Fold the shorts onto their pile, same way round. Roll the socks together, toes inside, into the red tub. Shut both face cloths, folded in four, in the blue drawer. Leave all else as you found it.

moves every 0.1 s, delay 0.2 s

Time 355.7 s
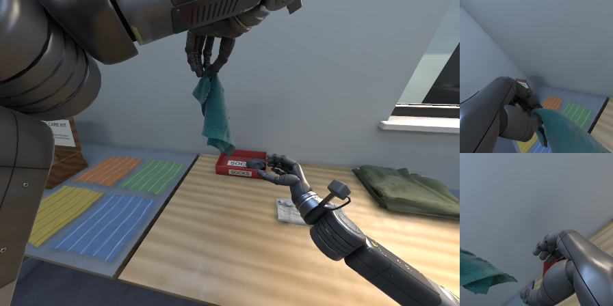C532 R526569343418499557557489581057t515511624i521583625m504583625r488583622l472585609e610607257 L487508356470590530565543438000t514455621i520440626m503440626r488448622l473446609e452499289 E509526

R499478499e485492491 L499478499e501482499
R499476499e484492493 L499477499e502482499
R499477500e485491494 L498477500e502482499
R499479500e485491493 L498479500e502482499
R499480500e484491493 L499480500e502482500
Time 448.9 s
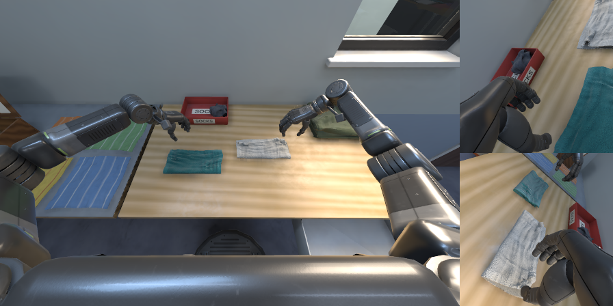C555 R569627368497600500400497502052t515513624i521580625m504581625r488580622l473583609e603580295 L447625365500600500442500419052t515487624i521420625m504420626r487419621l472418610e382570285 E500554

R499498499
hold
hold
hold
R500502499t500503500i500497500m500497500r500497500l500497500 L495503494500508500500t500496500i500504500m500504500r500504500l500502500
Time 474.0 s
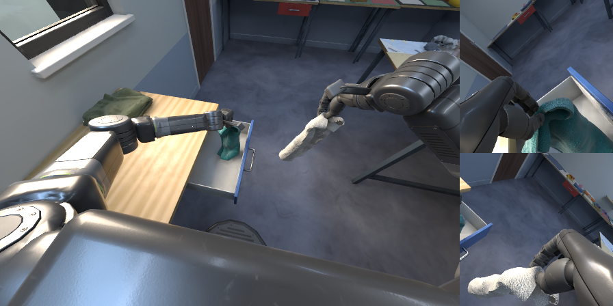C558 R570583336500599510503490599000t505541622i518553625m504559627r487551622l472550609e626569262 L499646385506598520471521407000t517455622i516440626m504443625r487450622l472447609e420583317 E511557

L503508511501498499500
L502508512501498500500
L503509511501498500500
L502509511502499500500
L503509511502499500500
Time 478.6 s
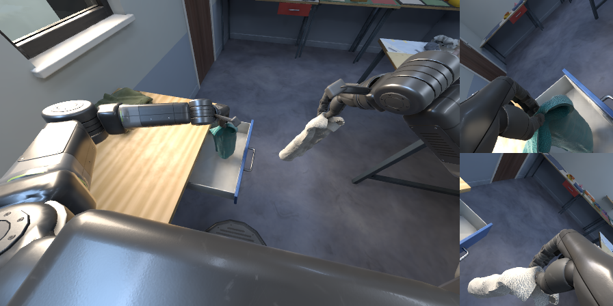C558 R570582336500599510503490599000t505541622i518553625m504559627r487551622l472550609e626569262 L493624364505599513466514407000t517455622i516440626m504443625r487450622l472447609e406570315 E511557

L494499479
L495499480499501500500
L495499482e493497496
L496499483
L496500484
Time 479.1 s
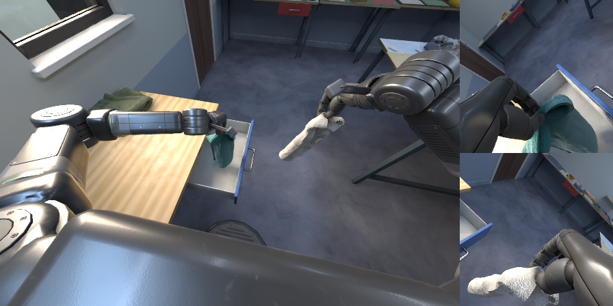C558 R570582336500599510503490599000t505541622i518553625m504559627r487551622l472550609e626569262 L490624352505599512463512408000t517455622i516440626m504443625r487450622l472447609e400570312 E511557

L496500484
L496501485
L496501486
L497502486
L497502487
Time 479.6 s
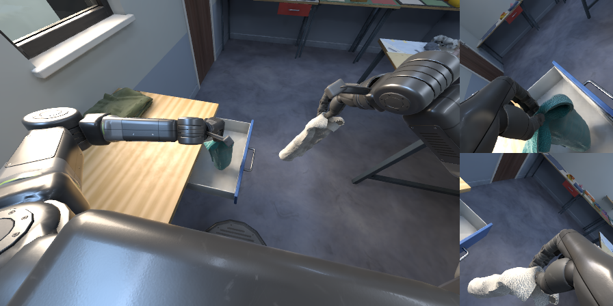C558 R570582336500599510503490599000t505541622i518553625m504559627r487551622l472550609e626569262 L488624345504599511463512408000t517455622i516440626m504443625r487450622l472447609e398571310 E511557

L497503488
L498503489
hold
L499500497
hold
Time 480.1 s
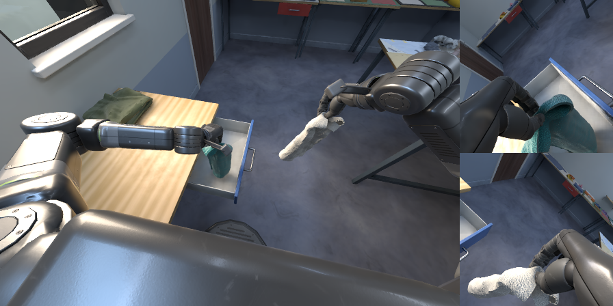C558 R570582336500599510503490599000t505541622i518553625m504559627r487551622l472550609e626569262 L487626339504599511463512408000t517455622i516440626m504443625r487450622l472447609e397573308 E511557

hold
hold
hold
hold
hold
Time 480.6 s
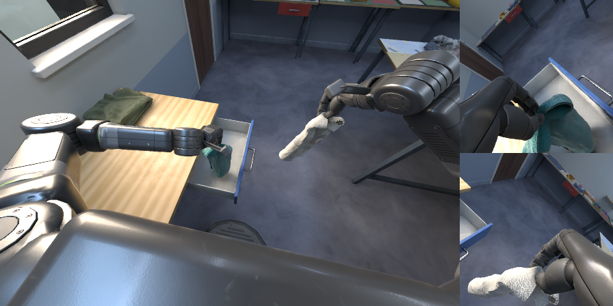C558 R570582336500599510503490599000t505541622i518553625m504559627r487551622l472550609e626569262 L487626339504599511463512408000t517455622i516440626m504443625r487450622l472447609e396573308 E511557

L500500500
L503505504
L505510507501500500500
L506512509501500499500
L506511510502500499500e506503503
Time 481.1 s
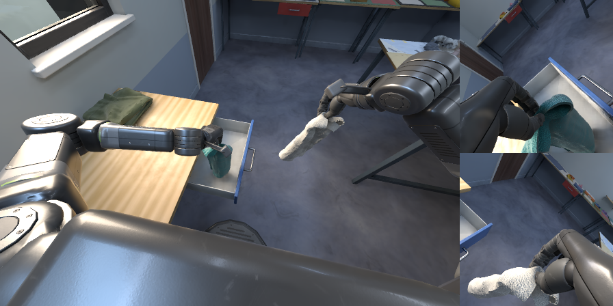C558 R570582336500599510503489599000t505541622i518553625m504559627r487551622l472550609e626569262 L488627340504599511463512408000t517455622i516440626m504443625r487450622l472447609e397573308 E511557

L504509512
L504506512
L503506512
L503505513501499499500
L503505513
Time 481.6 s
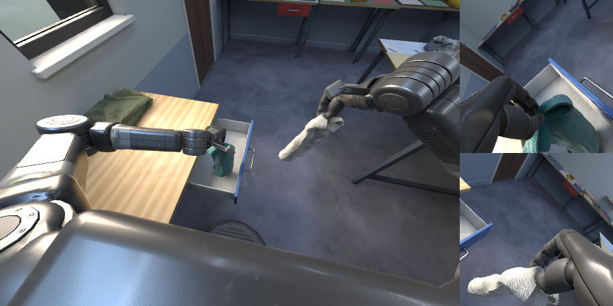C558 R570583336500599510503490599000t505541622i518553625m504559627r487551622l472550609e626570262 L490633346505599513463514408000t517455622i516440626m504443625r487450622l472447609e400576310 E511557

L503504513502499499500
L503504513
L503504514
L503504514501500500500
L503504514
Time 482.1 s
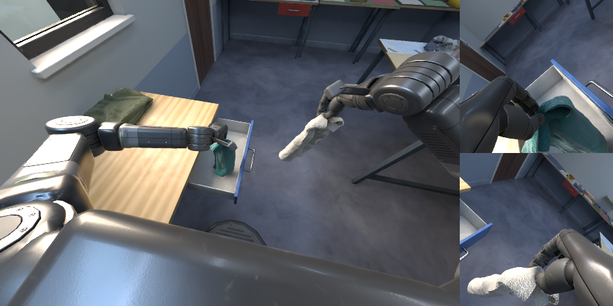C558 R570583336500599510503490599000t505541622i518553625m504559627r487551622l472550609e626570262 L492636353506599515465516408000t517455622i516440626m504443625r487450622l472447609e403577311 E511557

L503504513502499499500
L503504513
L503505514e507500505
L502504515501499500500
L502504515
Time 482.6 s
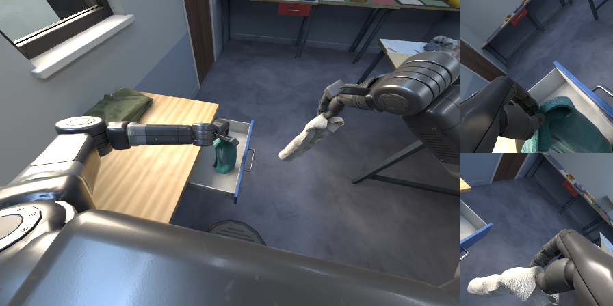C558 R570583336500599510503490599000t505541622i518553625m504559627r487551622l472550609e626570262 L494639360506598517466518408000t517455622i516440626m504443625r487450622l472447609e406579312 E511557

L502504515501499500500
L502504515502499499500
L501504515502499499500
L501505514
L502505514501499500500
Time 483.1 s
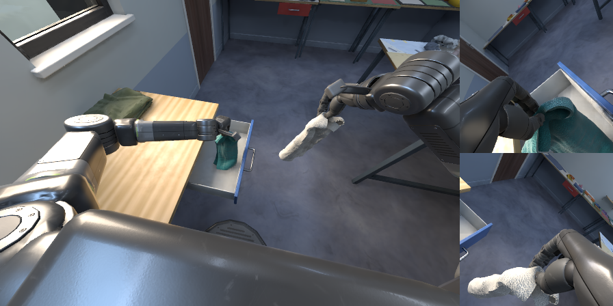C558 R570582336500599510503490599000t505541622i518553625m504559627r487551622l472550609e625569262 L495641368506598518467519408000t517455622i516440626m504443625r487450622l472447609e410579314 E511557

L502505514501498500500
L502505514
L502505514501499500500e509501503
L502505513502498499500e509501503
L502505513
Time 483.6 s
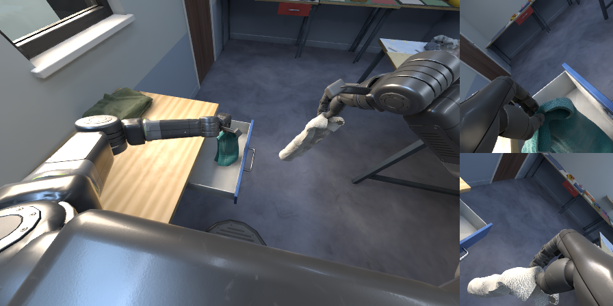C558 R570582336500599510503490599000t505541622i518553625m504559627r487551622l472550609e625569262 L496645376506598520469521407000t517455622i516440626m504443625r487450622l472447609e414581315 E511557

L501506513
L502505514501499500500
L502506513502498500500
L502506513
L502506513501498499500
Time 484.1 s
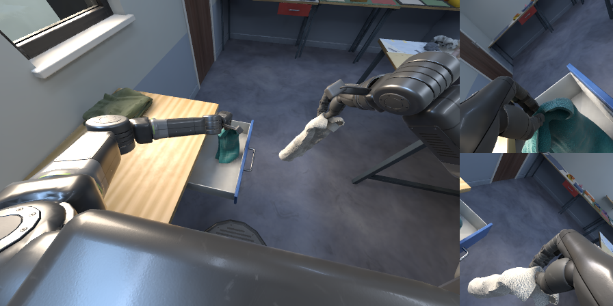C558 R570583336500599510503490599000t505541622i518553625m504559627r487551622l472550609e626570262 L497648384507597522471523407000t517455622i516440626m504443625r487450622l472447609e419582317 E511557

L501505513
L502506512501499500500
L502506513501499500500
L502507512501499500500
L501507512501499500500
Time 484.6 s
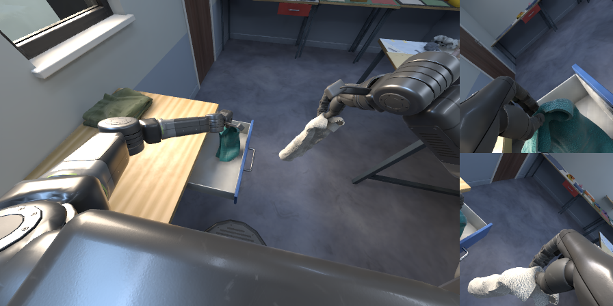C558 R570583336500599510503490599000t505541622i518553625m504559627r487551622l472550609e625569262 L498652391507597523474524406000t517455622i516440626m504443625r487450622l472447609e425585318 E511557

L502507512501499500500
L502507512
L502508512501499500500
L502508512
L502507511501499499500
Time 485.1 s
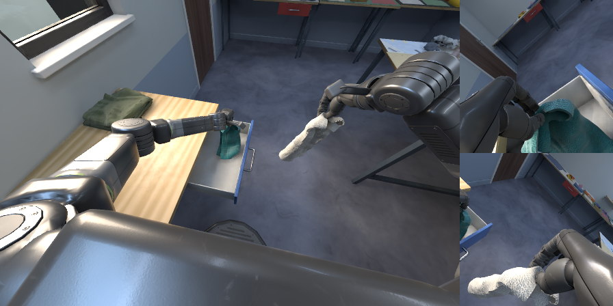C558 R570583336500599510503490599000t505541622i518553625m504559627r487551622l472550609e625569262 L500656398506597524475525406000t517455622i516440626m504443625r487450622l472447609e432587318 E511557

L501503507
hold
hold
L499499499
hold
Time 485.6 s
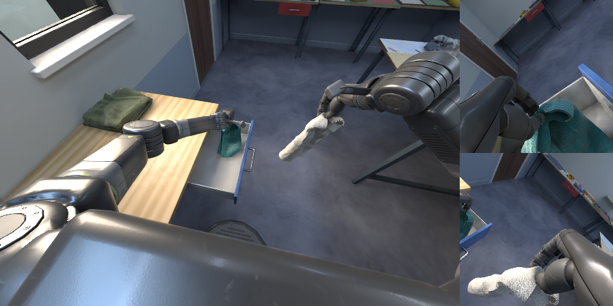C558 R570583336500599510503490599000t505541622i518553625m504559627r487551622l472550609e625569262 L501659402507597525477526406000t517455622i516440626m504443625r487450622l472447609e437588318 E511557

hold
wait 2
L499490497504500500500e493497501
L499482494507500499500
L498478492509499498500
L498480491509499497500
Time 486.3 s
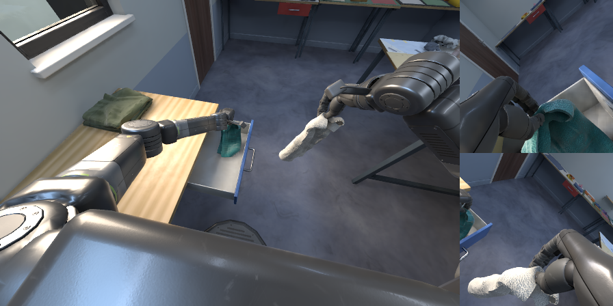C558 R570583336500599510503490599000t505541622i518553625m504559627r487551622l472550609e625569262 L501656401507595530477531408000t517455622i516440626m504443625r487450622l472447609e434588318 E511557

L498481490509500497500m501510495
L498481489509500498500i504524490
L497481489509500498500
L497482489509500498500
L497483488508500498500e487502495
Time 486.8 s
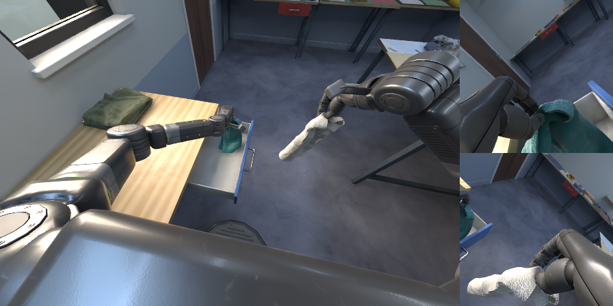C558 R570583336500599510503490599000t505541622i518553625m504559627r487551622l472550609e626569262 L500647398510590543479544413000t517455622i516440626m504443625r487450622l472447609e427590316 E511557

L497484488508500498500e488501495
L497485487507501498500
L497485486507500498500
L497485485507500498500
L496486483507500498500
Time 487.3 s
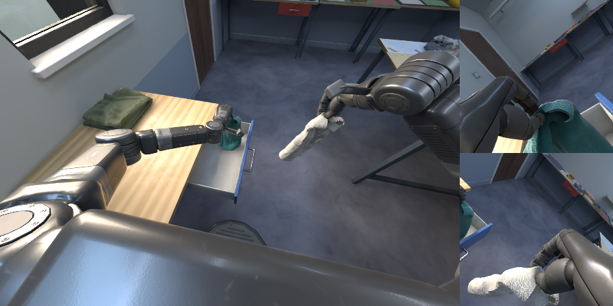C558 R570583336500599510503490599000t505541622i518553625m504559627r487551622l472550609e625569262 L499639392513582555480557420000t517454621i516439626m504443625r487450622l472447609e420591312 E511557

L496487483508500498500
L496488483508500498500
L496489483507500498500e490502494
L496489482507500498500
L496490482506500499500
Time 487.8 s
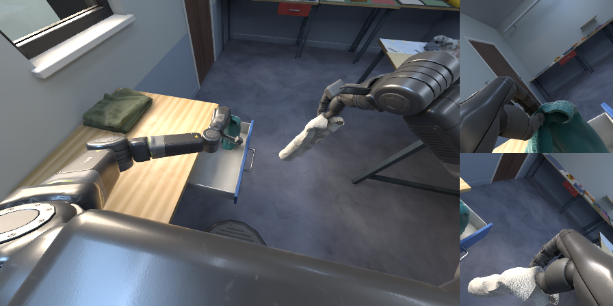C558 R570583336500599510503490599000t505541622i518553625m504559627r487551622l472550609e626570262 L497632384516573566483568429000t517454621i516439626m504443626r487450622l472447609e413593308 E511557

L496492482504500499500
L495492482503500499500
L496492481503500499500
L495492481504500499500
L496494480504500499500e492500494
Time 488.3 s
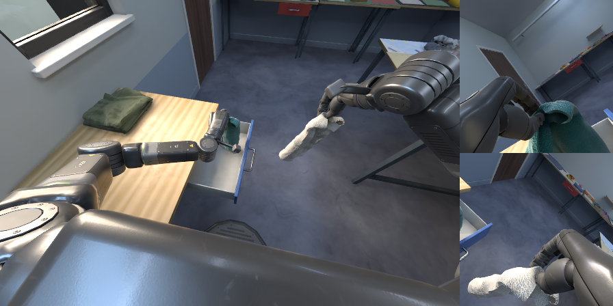C558 R570582336500599510503490599000t505541622i518553625m504559627r487551622l472550609e626569262 L496627376518568571484573434000t517454621i516439626m504443626r487450622l472447609e409594305 E511557

L495494480504500499500
L495494479503500499500
L495496478503500499500
L496496480503500500500
L497497487503500500500
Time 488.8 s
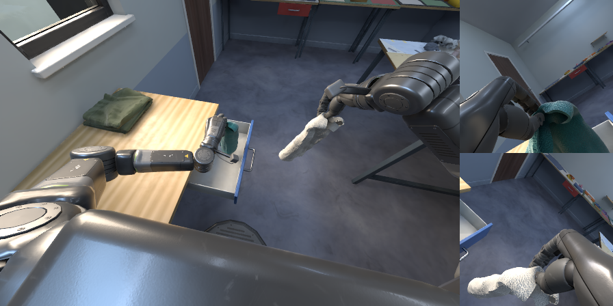C558 R570583336500599510503490599000t505541622i518553625m504559627r487551622l472550609e626570262 L494625366519564575485577438000t517454621i516439626m504443626r487450622l472447609e405595301 E511557

hold
hold
hold
hold
hold
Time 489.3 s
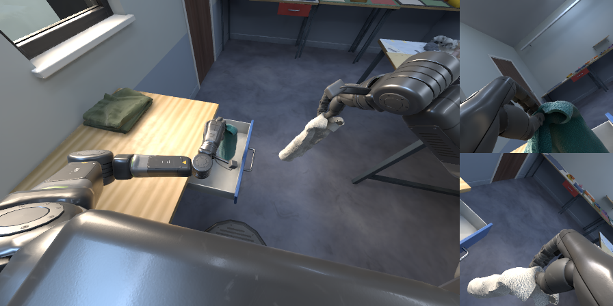C558 R570583336500599510503490599000t505541622i518553625m504559627r487551622l472550609e626570262 L493624362519561577485579441000t517454621i516439626m504443626r487450622l472447609e403596299 E511557

L499499499
hold
hold
hold
hold
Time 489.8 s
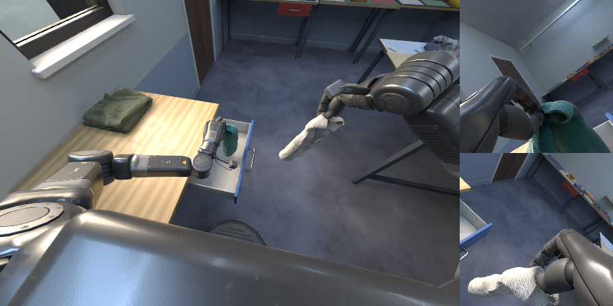C558 R570583336500599510503490599000t505541622i518553625m504559627r487551622l472550609e626570262 L493624362519561577485579441000t517454621i516439626m504443626r487450622l472447609e403596299 E511557

hold
hold
hold
hold
hold
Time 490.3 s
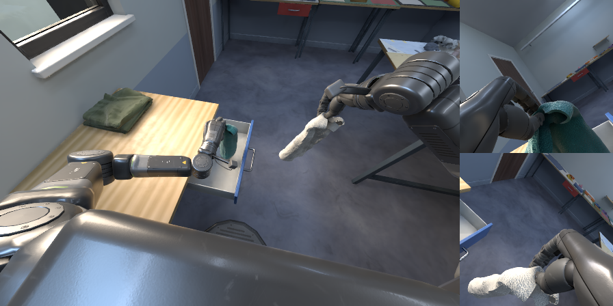C558 R570583336500599510503490599000t505541622i518553625m504559627r487551622l472550609e626570262 L493624362519561577485579441000t517454621i516439626m504443626r487450622l472447609e403596299 E511557

hold
hold
hold
hold
hold
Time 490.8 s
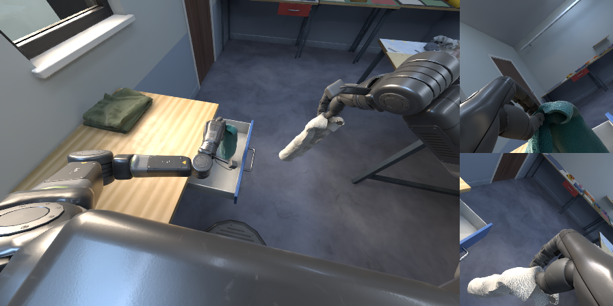C558 R570583336500599510503490599000t505541622i518553625m504559627r487551622l472550609e626570262 L493624362519561577485579441000t517454621i516439626m504443626r487450622l472447609e403596299 E511557

hold
hold
hold
hold
hold
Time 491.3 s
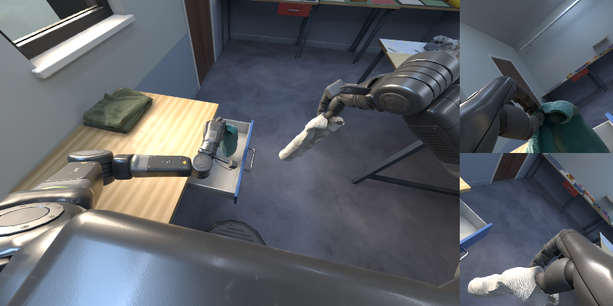C558 R570583336500599510503490599000t505541622i518553625m504559627r487551622l472550609e626570262 L493624362519561577485579441000t517454621i516439626m504443626r487450622l472447609e403596299 E511557

hold
hold
hold
hold
hold
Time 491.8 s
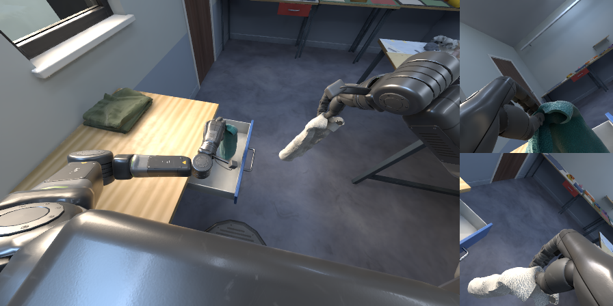C558 R570583336500599510503490599000t505541622i518553625m504559627r487551622l472550609e626570262 L493624362519561577485579441000t517454621i516439626m504443626r487450622l472447609e403596299 E511557

hold
hold
hold
hold
hold
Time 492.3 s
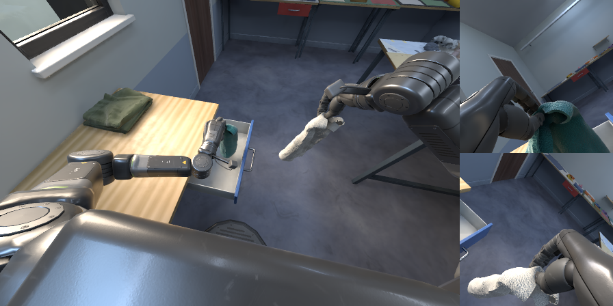C558 R570583336500599510503490599000t505541622i518553625m504559627r487551622l472550609e626570262 L493624362519561577485579441000t517454621i516439626m504443626r487450622l472447609e403596299 E511557

hold
hold
hold
hold
hold
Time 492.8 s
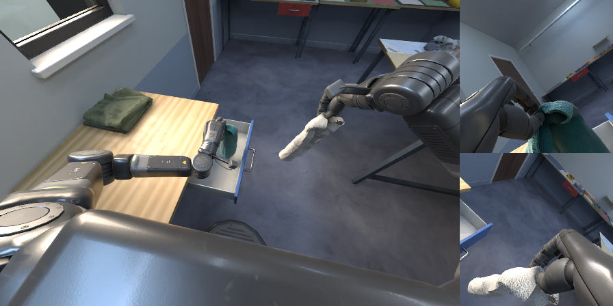C558 R570583336500599510503490599000t505541622i518553625m504559627r487551622l472550609e626570262 L493624362519561577485579441000t517454621i516439626m504443626r487450622l472447609e403596299 E511557

hold
L499489494494500501500
L499479489487500503500
L499473486484500504500e494481511
L498476484484500504500e496481512
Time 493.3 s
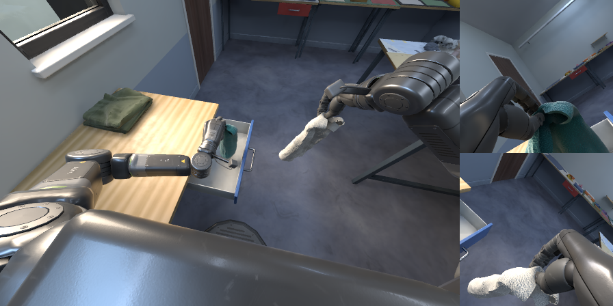C558 R570583336500599510503490599000t505541622i518553625m504559627r487551622l472550609e626570262 L492622360518566573484575436000t517454621i516439626m504443626r487450622l472447609e403596299 E511557

L498477483484500504500e498482511
L498480482484500504500e500485510
L498483481484500504500e502486510
L498486480483500504500e504487511
L498487478482500504500e506487512
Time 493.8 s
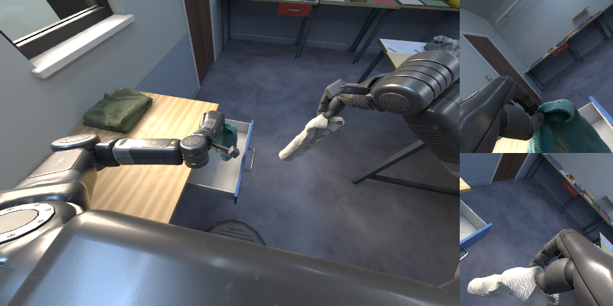C558 R570582336500599511503489599000t505541622i518553625m504559627r487551622l472550609e626569262 L492611351513585552480553418000t517454621i516439626m504443626r487450622l472447609e401587304 E511557

L498489476481500505500
L498490473481500505500
L498490471481500505500
L497492470481500505500
L497493470481500505500
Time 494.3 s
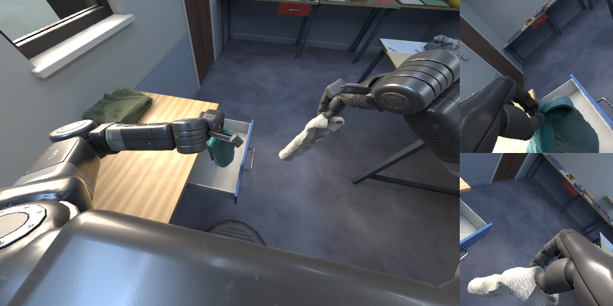C558 R570582336500599510503490599000t505541622i518553625m504559627r487551622l472550609e626569262 L490606338506597522477523405000t517455622i516440626m504443625r487450622l472447609e404581310 E511557

L497494470480500505500e510488511
L497495472481500505500e507480512
L497497475481500505500e504477511
L496498477481500504500e502482507
L495498478486500503500e499483505
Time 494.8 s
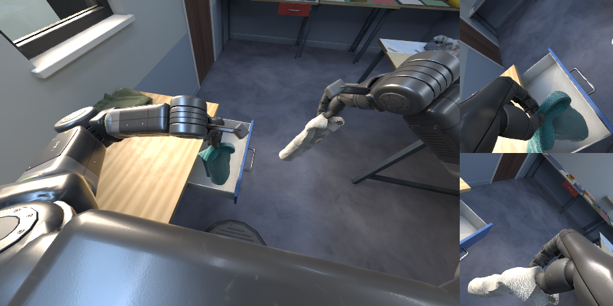C558 R570582336500599511503489599000t505541622i518553625m504559627r487551622l472550609e626569262 L489604322497599489476489403000t517455622i516440626m504444625r487450622l472447609e409575315 E511557

L494499479491500502500e497483503
L494500479494500502500e496482503
L495500479495500501500e497484502
L495500480495500501500e498486501
L495500480495500501500e497486501
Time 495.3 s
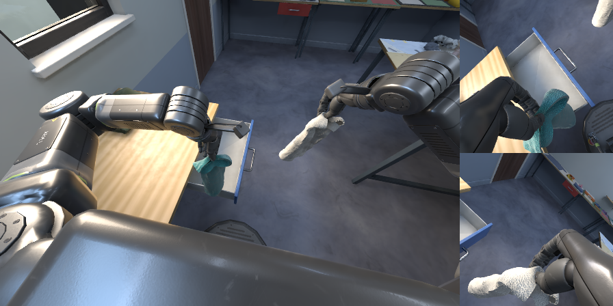C558 R570582336500599510503490599000t505541622i518553625m504559627r487551622l472550609e626569262 L486603311492595470477469408000t517455622i516440626m504444625r487450622l472447609e408566318 E511557

L495500481494500501500e497489501
L495501482494500501500e499497500
L496501484495500501500
L496500485495500501500
L497501488495500502500
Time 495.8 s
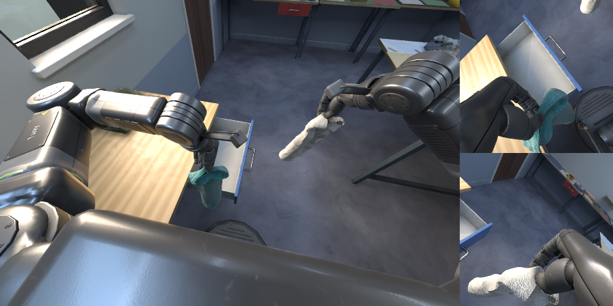C558 R570583336500599510503490599000t505541622i518553625m504559627r487551622l472550609e626570262 L484604301491592461478460411000t517455622i516440626m504444625r487450622l472447609e407561318 E511557

L497501490494500502500
L498502493494500501500
L499502496495500501500
hold
hold
